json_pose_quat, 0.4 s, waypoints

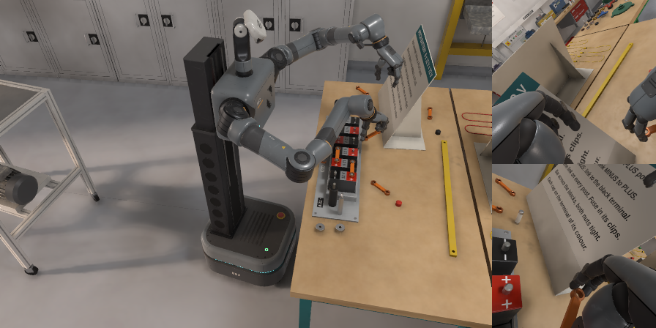R 544 114 133, 1 0 -100, 58 82 1, 80, tips 17 -3 125, 28 92 125, 6 95 125, -13 42 58. L 559 250 301, 0 -1 -100, -94 34 0, 37, tips 17 -9 124, 27 -83 125, 6 -44 75, -13 -40 66. Base. Camera 624 -1269 1229, -31 66 -68, 93 37 -7
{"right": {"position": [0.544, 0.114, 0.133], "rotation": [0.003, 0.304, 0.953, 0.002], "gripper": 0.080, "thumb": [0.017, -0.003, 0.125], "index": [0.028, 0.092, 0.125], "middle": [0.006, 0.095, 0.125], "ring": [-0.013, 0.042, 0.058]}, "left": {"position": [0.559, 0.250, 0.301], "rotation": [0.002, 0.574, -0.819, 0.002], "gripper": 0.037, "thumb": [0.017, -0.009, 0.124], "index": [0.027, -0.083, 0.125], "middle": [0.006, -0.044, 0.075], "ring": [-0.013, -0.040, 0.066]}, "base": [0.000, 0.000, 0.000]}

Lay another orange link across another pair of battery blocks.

{"right": {"position": [0.446, 0.112, 0.149], "rotation": [-0.002, 0.018, 1.000, -0.001], "gripper": 0.065, "thumb": [0.018, 0.010, 0.127], "index": [0.027, 0.085, 0.126], "middle": [0.006, 0.087, 0.124], "ring": [-0.013, 0.042, 0.057]}, "left": {"position": [0.559, 0.250, 0.302], "thumb": [0.017, -0.010, 0.124], "middle": [0.006, -0.043, 0.075], "ring": [-0.013, -0.040, 0.067]}}
